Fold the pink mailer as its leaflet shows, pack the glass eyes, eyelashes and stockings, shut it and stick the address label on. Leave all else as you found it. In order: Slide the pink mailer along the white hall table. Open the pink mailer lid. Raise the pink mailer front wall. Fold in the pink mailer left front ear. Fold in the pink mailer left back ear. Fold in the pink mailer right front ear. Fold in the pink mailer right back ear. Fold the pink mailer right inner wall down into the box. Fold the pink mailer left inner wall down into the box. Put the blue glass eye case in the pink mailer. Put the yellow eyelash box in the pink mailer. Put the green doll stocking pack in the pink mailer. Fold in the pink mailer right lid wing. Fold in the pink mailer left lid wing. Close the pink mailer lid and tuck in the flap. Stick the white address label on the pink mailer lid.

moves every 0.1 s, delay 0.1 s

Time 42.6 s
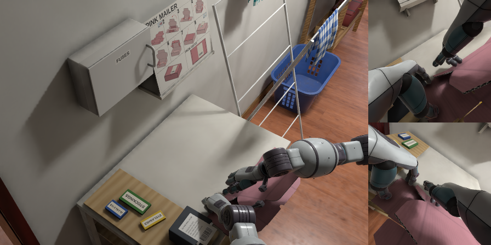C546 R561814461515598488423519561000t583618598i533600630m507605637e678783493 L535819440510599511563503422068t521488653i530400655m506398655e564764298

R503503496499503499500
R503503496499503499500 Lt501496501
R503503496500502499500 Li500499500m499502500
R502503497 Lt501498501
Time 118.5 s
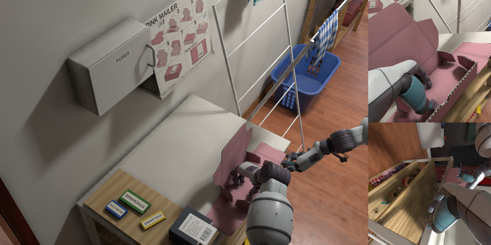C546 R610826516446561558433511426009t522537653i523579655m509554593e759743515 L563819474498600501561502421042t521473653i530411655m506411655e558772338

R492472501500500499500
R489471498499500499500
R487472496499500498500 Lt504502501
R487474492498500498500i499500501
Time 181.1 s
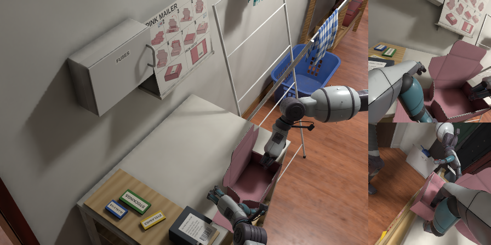C546 R586813502486599508446500416018t522531653i523585655m509554593e715748531 L551804448541564565586498448119t521536639i530349639m506348640e560751285

hold
R499507499
Rm500503507
hold
Rm500503506
L499502500
hold
Rm499503505
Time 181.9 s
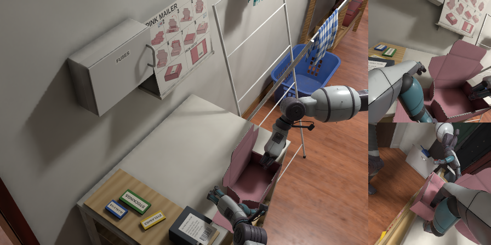C546 R586813502486599508446499416018t522531653i523586655m509554595e715748531 L551804447541564565586498448119t521536639i530349639m506348640e560751285

hold
Rm499502505 Lt500499500i500501501m500502501
Rm500502505 Lt500495504i497505505m499514504
Lt500488508i494513509m500566495
Rm500502504 Lt497482510i493512508m501585471
Lt502484508i495513507m503570454
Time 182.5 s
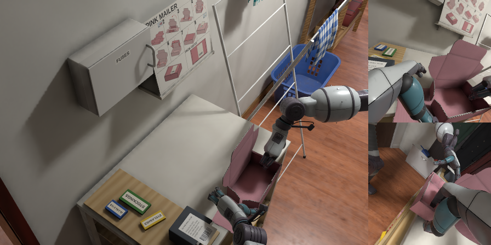C546 R586813502486599508446499416019t522531653i523586655m508554594e715748531 L551804447541564565586498448119t521533642i528352642m506359643e560751285

Lt505490505i498513506
Lt502495502i499508503m501509483
Lt499498501i500504502m501502492
Lm500502494
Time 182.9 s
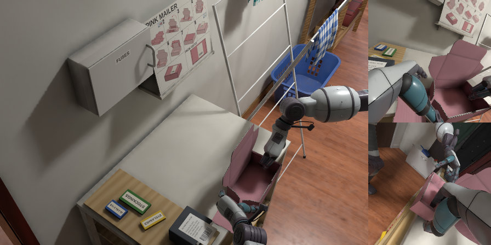C546 R586813502486599508446499416019t522531653i523586655m509555593e715748531 L551804447541564565586498448087t524515652i522371653m508444599e560751285

Rm499501504
hold
R500502499m500501504 L500500500500501501500t500492502i500503501
R500493500 L501499498500502503500t499488502i499506502
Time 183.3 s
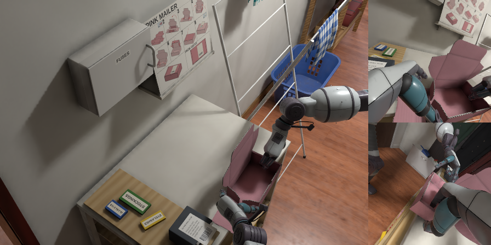C546 R586813502486599508446499416019t522531653i523586655m508554593e714748531 L551804447541564565586498448085t522514652i522371653m508446593e560751285

R500483499 L503498495500504507500t499486501i499509501
R499472499m500500499 L505497492500506511500t500489500i500510501
R498472496499504500500m500499498 L507497490500507514500t500491500i500510500
R494481491498511500500m500499497 L508497490500508515500t500491500i500509500
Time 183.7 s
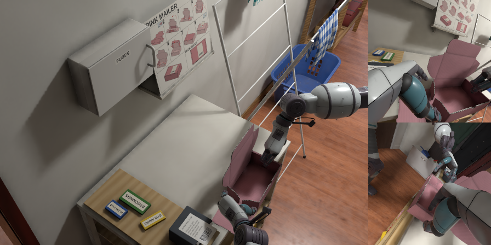C546 R586806502487599508446500416019t522531653i523586655m508555596e714745532 L552803445537568563582507443065t521499654i521381655m508446593e560749283

R490490486498518500500 L508497489500508515500t500490500i500510500
R486495481497524500500 L508496489500508515500t500490500i500510500
R484497478496528500500 L507497489500509516500t500491500i500511500
R484499477496529500500 L507497489500509516500t500492500i500511500
